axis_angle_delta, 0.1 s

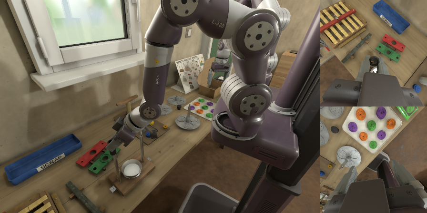R 252 -327 270, 0 0 -100, -73 -68 0, 94. L 409 392 244, 56 32 -76, 50 -87 0, 22. Base. Camera 41 639 666, 46 -71 -53, -83 -56 1

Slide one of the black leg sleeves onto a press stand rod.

right position: 0.0 0.0 0.0; rotation: 0.95 0.31 0.02 0.1
left position: -0.1 0.0 -0.8; gripper: 0.0
base: 0.0 0.0 0.0
